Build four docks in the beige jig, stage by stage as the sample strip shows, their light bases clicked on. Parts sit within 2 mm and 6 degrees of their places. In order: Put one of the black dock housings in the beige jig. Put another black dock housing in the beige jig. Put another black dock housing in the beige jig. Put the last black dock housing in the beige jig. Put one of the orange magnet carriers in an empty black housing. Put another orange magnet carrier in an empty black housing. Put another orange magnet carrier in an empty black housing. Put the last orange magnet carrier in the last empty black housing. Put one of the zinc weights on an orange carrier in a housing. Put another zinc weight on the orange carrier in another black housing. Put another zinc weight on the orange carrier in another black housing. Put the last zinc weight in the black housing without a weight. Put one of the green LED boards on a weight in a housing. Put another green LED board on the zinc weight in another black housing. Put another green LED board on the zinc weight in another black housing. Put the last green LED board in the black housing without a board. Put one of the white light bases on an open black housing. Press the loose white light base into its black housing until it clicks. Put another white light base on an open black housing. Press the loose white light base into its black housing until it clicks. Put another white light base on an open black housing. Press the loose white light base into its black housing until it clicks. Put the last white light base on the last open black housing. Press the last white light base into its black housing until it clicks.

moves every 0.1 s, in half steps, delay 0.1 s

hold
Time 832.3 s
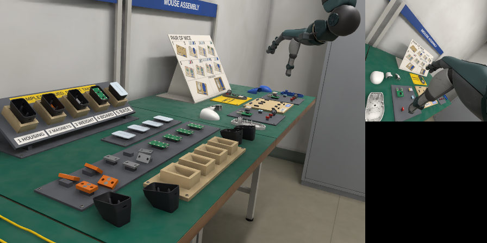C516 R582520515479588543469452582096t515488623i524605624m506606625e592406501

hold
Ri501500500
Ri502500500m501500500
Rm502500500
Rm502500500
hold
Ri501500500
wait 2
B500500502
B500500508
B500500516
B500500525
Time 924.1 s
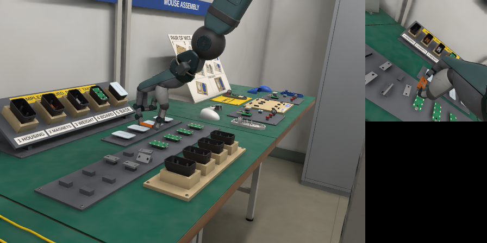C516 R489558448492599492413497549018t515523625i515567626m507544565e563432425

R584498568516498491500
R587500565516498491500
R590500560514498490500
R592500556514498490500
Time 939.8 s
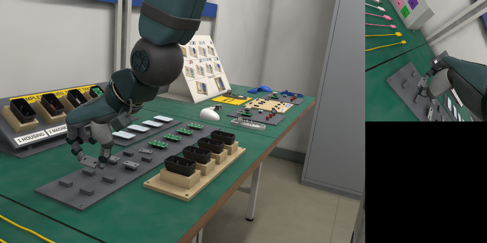C516 R467560393499597525408490537015t515526624i515569626m506545564e524430352

B438500500
B435500500
B431500500
B429500500
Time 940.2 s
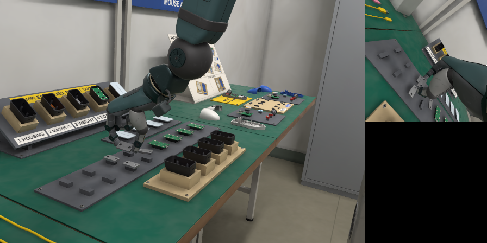C516 R480560416499597525408490537015t515527624i515569626m506545564e536430375

B428500500
B427500501
B426500501
B426500501
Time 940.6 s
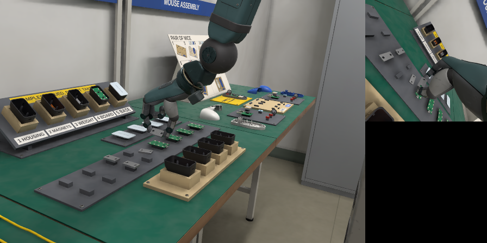C516 R496560443499597525408490537015t515527624i515569626m506545564e552430402

B428500500
B429500500
B431500500
B434500500
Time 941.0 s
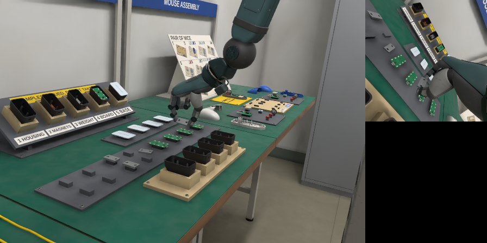C516 R511560470499597525408490537015t515527624i515569626m506545564e567430429

B437500500
B441500500
B445500501
B450500501
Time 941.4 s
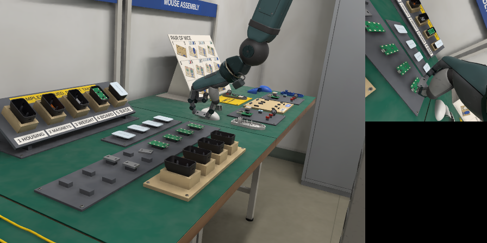C516 R524560494499597525408490537015t515527624i515569626m506545564e581430453

B456500500
B462500500
B468500500
B474500500
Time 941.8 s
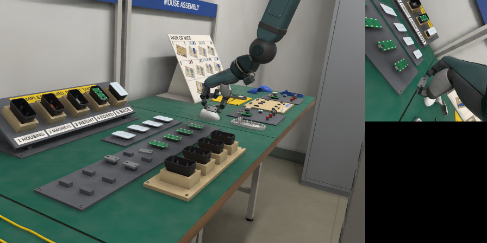C516 R534560511499597524408490537015t515527624i515569626m506545564e590430470

B480500500
B486500500
hold
Rt500506498
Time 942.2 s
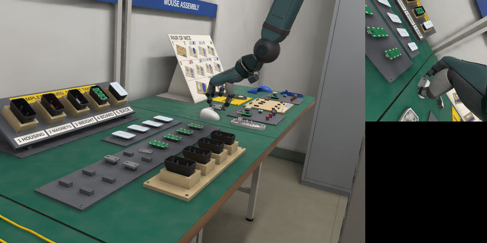C516 R538560519499597524408490537015t515527624i515569626m506545564e595430478

hold
hold
R502500501
hold
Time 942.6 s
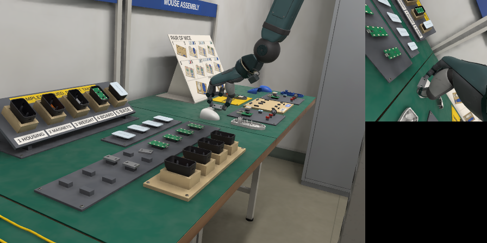C516 R539560519499597525408490537015t515526624i515569626m506545564e595430478

hold
R495498489500498500500
R489498476500494500500
R482496455500490500500
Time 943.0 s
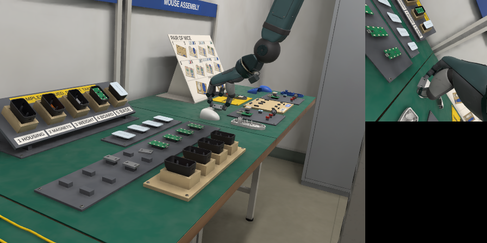C516 R538560518499597524407490536015t515526624i515569626m506545564e595430478

R474494435500488500500
R470494415496488502500
R469494402489492505500
R471494395483498508500
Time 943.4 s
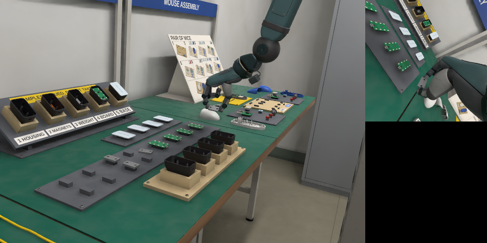C516 R533559505496597523405490529015t515526624i515569626m506545564e592428471

R475496392479502510500
R478496392476506511500
R484496391472510510500
R490496392470512509500
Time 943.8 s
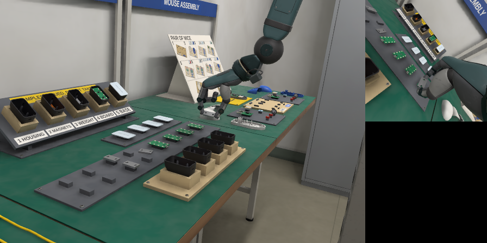C516 R528558482490599509406487531015t515526624i515569626m506545564e588426461

R495498391468512508500
R499500389470510506500
R503498391472508506500
R508498405473508504500
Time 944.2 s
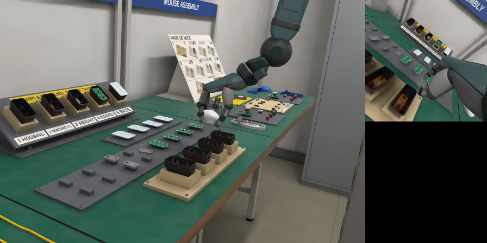C516 R527558459484598488410490542015t515526624i515569626m506545564e586425451

R509498417476508503500
R508498441482506502500
R505498460487504501500
R503500481t499507499i501492498
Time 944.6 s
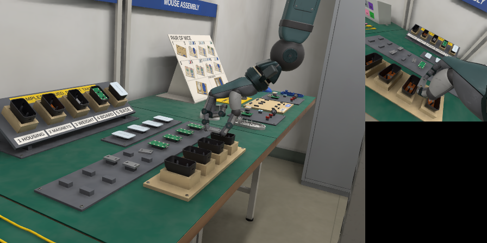C516 R528557442480594474412495548015t515526624i515569626m506545564e585424442

hold
R499500497
hold
R500500500
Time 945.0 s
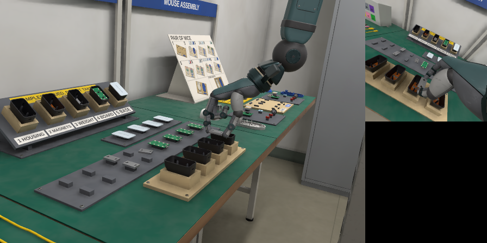C516 R528557439480594471413497549016t513525624i515568625m506545564e585424441

hold
B504500500
B517500500
B532500500
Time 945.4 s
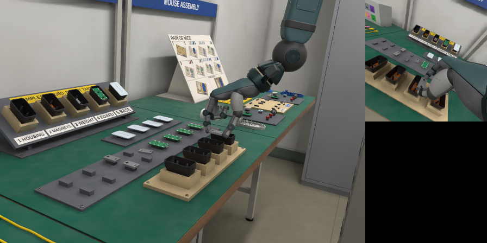C516 R528557438480594471413497549016t513525624i515568625m506545564e584424441

B543500500
B544500500
Rt502508499 B536500500
B520500500
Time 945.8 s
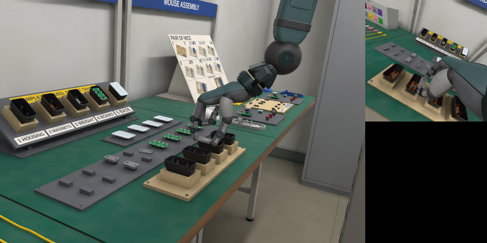C516 R519557422480594471413497549016t513525624i515568625m506545564e576424427

hold
hold
hold
hold
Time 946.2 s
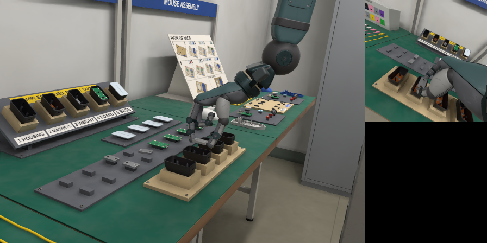C516 R518557420480594471413497549016t514525625i515568625m506545564e574424422

hold
hold
hold
hold
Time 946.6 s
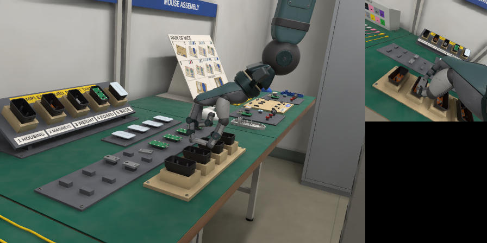C516 R518557420480594471413497549016t514525625i515568625m506545564e574424422

R497508501499500497500
R497514501499500494500
R497514501
R498510499
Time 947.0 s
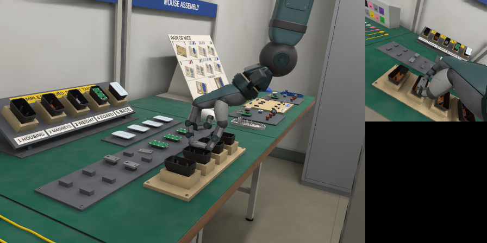C516 R518559420482594471413499549016t514525625i515568625m506545564e573425422

R500506500
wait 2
Rt500504499i501496499
Rt499500500i500500501
Rt500498500i500502500
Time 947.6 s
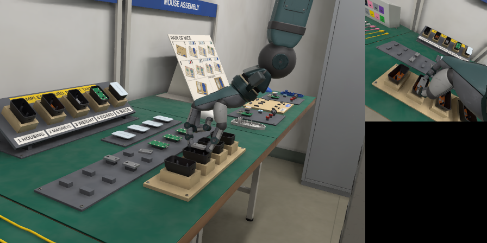C516 R517560420482594471413499549016t515526625i515568625m506545564e573426422

Rt500495500i500504500
Rt500492500i500506499m500499502
Rt500492500m500499505
Rt500496500i500502500m500499507
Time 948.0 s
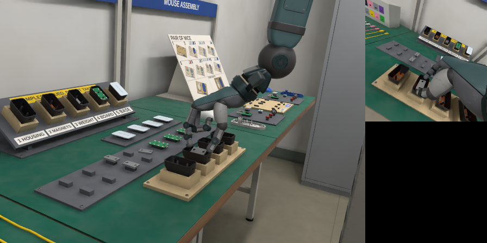C516 R517560420483594471413499549022t514522625i515573625m506544565e573426422

Rt501500500m500500506
R499494504500502500500m500500505
R497484508
R491478525500506500500m500500502
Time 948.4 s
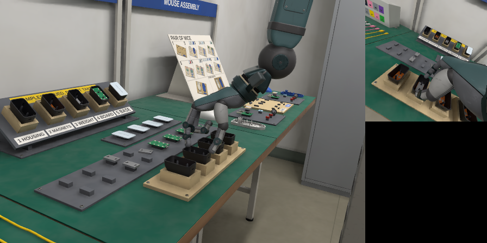C516 R517560420482594471413499549026t515518625i515575625m506543572e573426423

R480480552500510500500
R471486577503512499500
R469498594508510496500
R471506605512506493500
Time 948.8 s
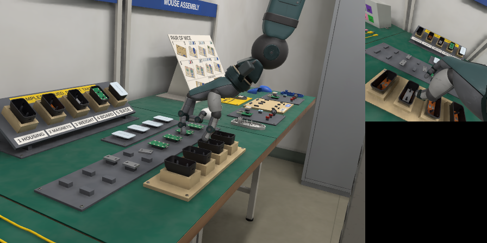C516 R513556430481594473416499555025t515519625i515575625m506543574e575424427

R475510610514502493500
R479512611517498492500
R485516613518496491500
R491518612518494488500
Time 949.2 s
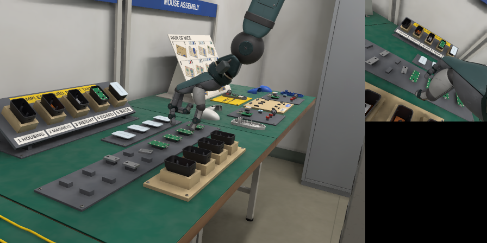C516 R508558453486597483417498556025t515519625i515575625m506543574e575428438

R495518612518494488500
R500518605515494488500
R503518593514494490500
R503514574512494493500
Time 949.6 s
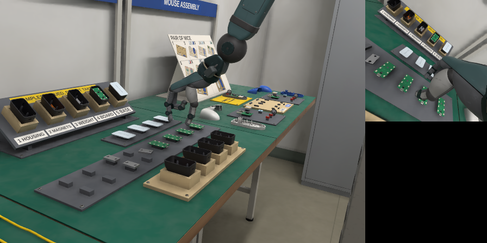C516 R506562476495600494415499552025t515519625i515575625m506543574e575434448

R505510551509496494500
R503504528
R504502512
hold
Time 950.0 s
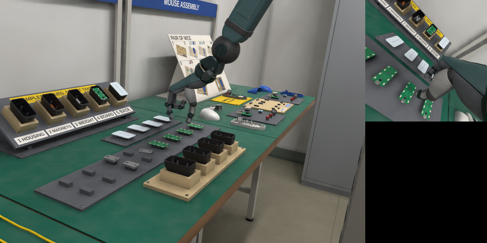C516 R507565488500600500413500549025t515519625i515575625m506543574e576438454

hold
hold
B503500500
B511500500
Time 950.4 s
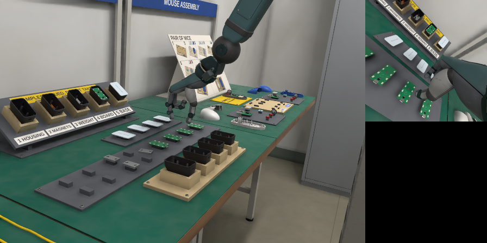C516 R507565488500600500413500549025t515519625i515575625m506543574e576438454

B522500500
R498500496501498498500 B534500500
B544500500
B552500500
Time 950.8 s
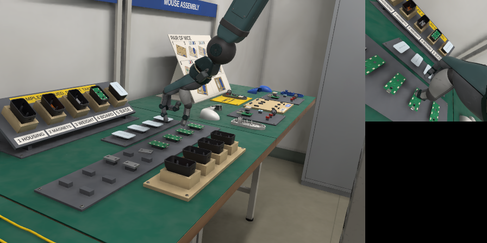C516 R502565479500600500413500549025t515519625i515575625m506543574e572438446

B559500499
B564500499
B566500500
B566500500
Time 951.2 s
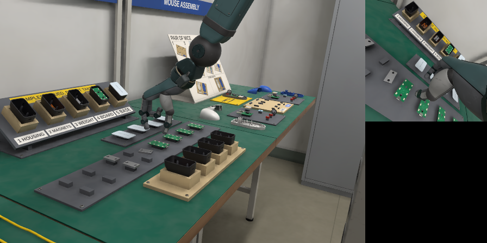C516 R489565456500600500413500549025t515519625i515575625m506543574e559438425

B564500500
B559500499
B553500500
B545500500
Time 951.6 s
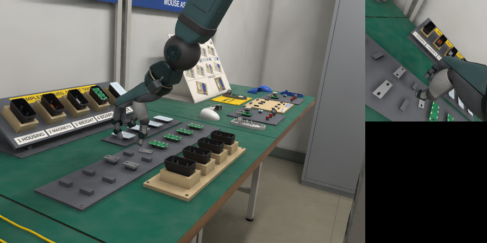C516 R476565433500600500413500549025t515519625i515575625m506543574e546438401

B535500500
B524500500
B512500500
hold
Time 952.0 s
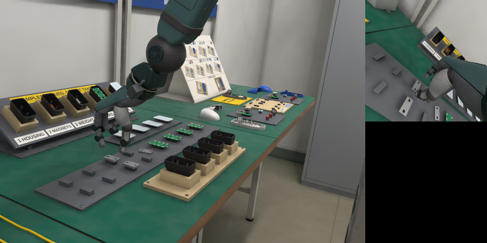C516 R469565421500600500413500549025t515519625i515575625m506543574e538438387

hold
hold
hold
hold
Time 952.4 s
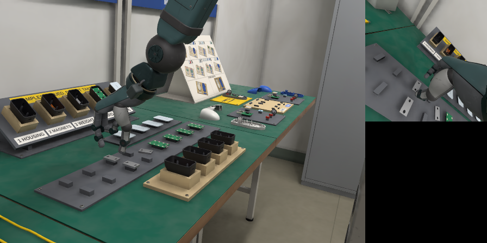C516 R470565421500600500413500549025t515519625i515575625m506543574e538438387

hold
R500508500
R499516497
R501524498
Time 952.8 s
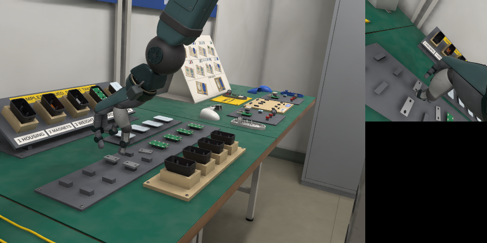C516 R469566421500600500413500549025t515519625i515575625m506543574e538439387

R501524498
R500520500
R500512500
hold
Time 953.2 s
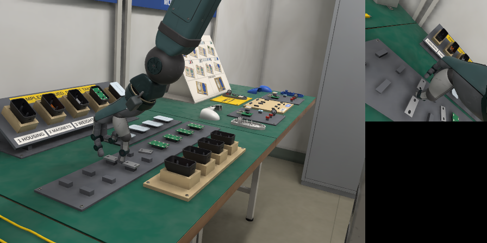C516 R469570421500600500413500549025t515519625i515575625m506543574e536442387

hold
R500500500
hold
Rt500505500i500495500
hold
Rt500505500i500495500
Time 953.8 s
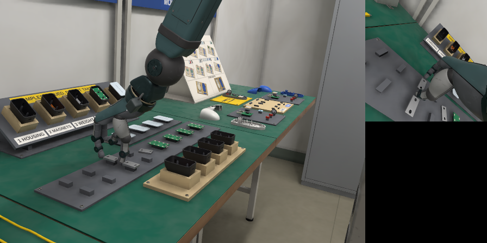C516 R470571421500600500413500549022t515521625i515573625m506543574e536443388

Rt500505500i500495500
Rt500505500i500495500
Rt499500500i500497500
Rt500503499i501496499
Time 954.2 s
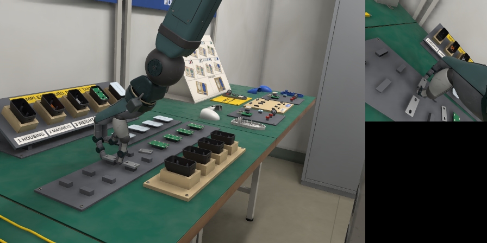C516 R470571421500600500413500549016t515525625i515569626m506543574e536443388

Rt500507498i501493498m500500497
hold
R500496500t501508498i501493498m500500497
R500490500m500500497
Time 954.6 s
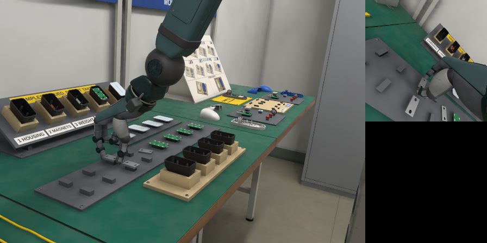C516 R470571421500600500413500549015t515525624i515568625m506543571e536443388

R503482499m500500497
R508474496i500493499m500500497
R525460488
R546452478m500500497
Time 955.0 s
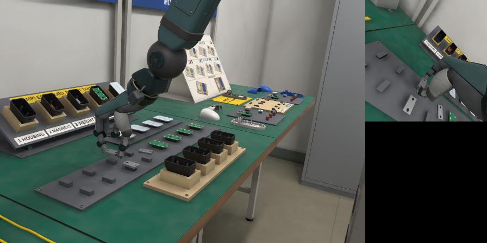C516 R471566420500600500413500549015t515526624i515568625m506544568e537440387

R569454469501500498500
R587464459501498498500
R596476456501498498500m500501498
R598486454
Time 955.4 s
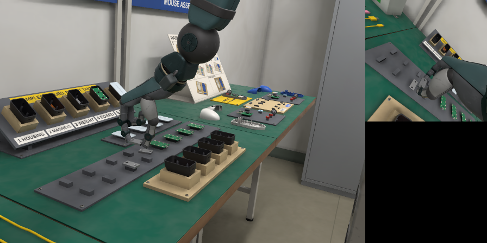C516 R487557413500600501413500548015t515526624i515568626m507544565e544426384

R590496459501500498500
R575502466501498498500
R553504475
R534504484499500497500
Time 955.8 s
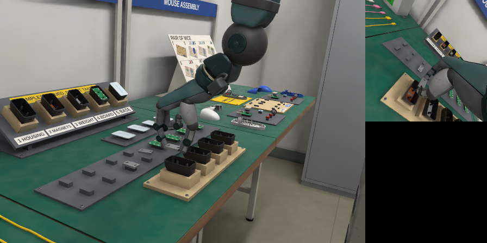C516 R504556405501600503412499548016t515526624i515568625m506545564e549419382

R516502494
hold
R500500500
hold
R500502500
R501508498502498501500
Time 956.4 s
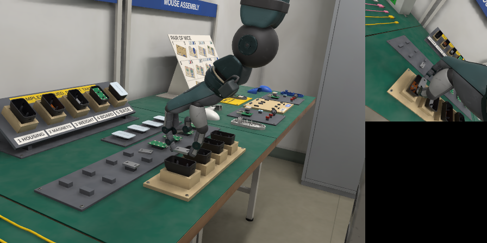C516 R507557403502600502412500548016t515526624i515568625m506545564e550418382

R505512496503498502500
R505514496503498502500
R501512498
R500506500502500501500
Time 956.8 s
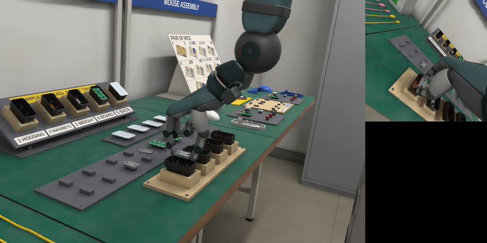C516 R508559403501600504412499547016t515526624i515568625m506545564e548420383

hold
R500500500
hold
Rt500505499i501494499
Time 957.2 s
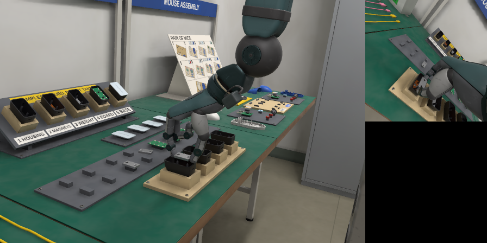C516 R508560403500600505412498547016t515526624i515568625m506545564e548421383

Rt500502500i500498500
Rt500499500i500501500
Rt500497500i500503500
Rt500495500i500505500
Rt500494500i500506500m500499504
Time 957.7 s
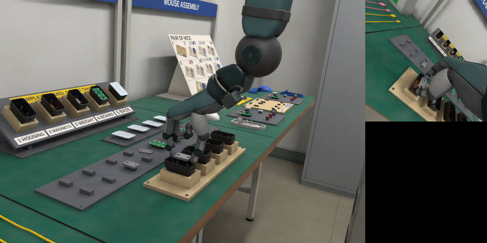C516 R508560403500600505412498547018t515524624i515570626m506545564e548421383

Rt500496500i500504500m500500506
Ri501501500m500500506
R500498500500500500500m500500506
R494490501
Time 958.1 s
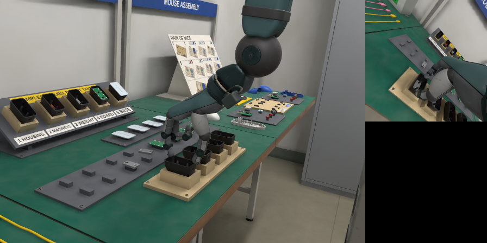C516 R508560403500600505412498547025t515519624i515575626m506544569e548421383

R486480507m500500503
R463474516m500500502
R442474526498500499500
R419490535497500501500
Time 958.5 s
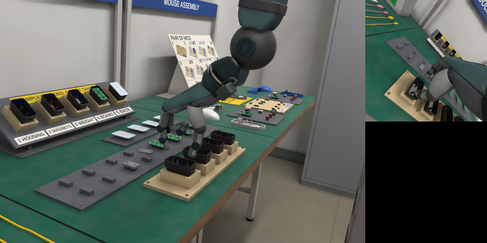C516 R504556405500600505412498547025t515519624i515575626m506544574e549419382

R409510540497502501500
R419534535496502499500
R439546527496502499500
R463542516497502501500
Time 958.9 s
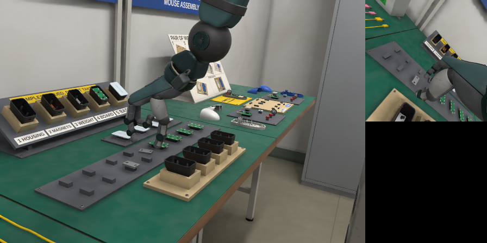C516 R487558412501600502412500547025t515519624i516575626m506544574e545425383

R480530508499502502500
R492514502
hold
hold
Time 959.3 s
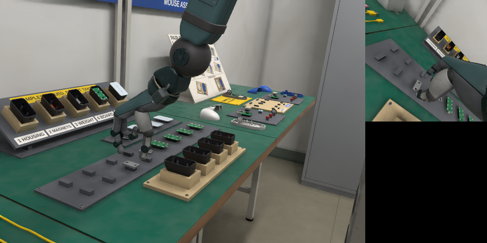C516 R481565415501600500413501549025t515519624i516575626m506544574e540432385

hold
R500508500
R500518500
R502524501
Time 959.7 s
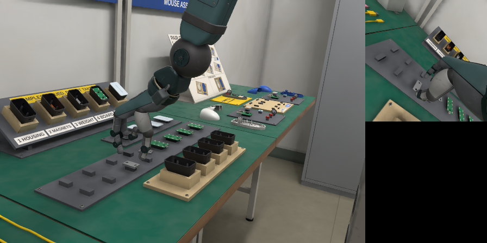C516 R481565415500600500413500549025t515519624i516575626m506544574e540433385

R500524500
R501520498
R501512498
hold
